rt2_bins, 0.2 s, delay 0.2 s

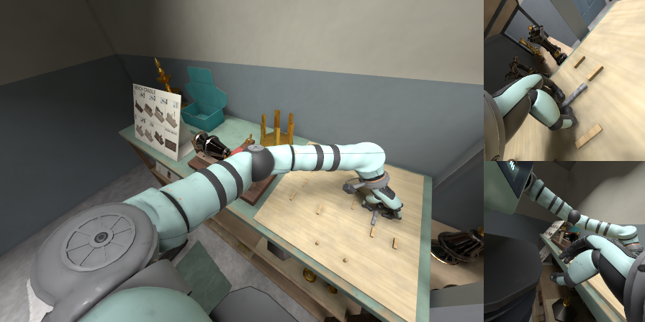R 223 -102 866, -27 72 -65, 52 67 53, 30, tips 13 18 104, 18 60 105, 3 61 105. L 560 -79 808, 0 0 -100, 2 100 0, 10, tips 14 -23 90, 15 -56 91, 5 -37 63. Base. Head 38 36. Camera 160 53 1313, 51 50 -70, 61 -78 -12

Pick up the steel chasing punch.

0 128 128 128 128 128 128 162 128 128 128 128 128 128 128 128 128 128 128 128 128 128 128 246 128 128 128 128 130 128 128 128 128 128 128 128 128 128
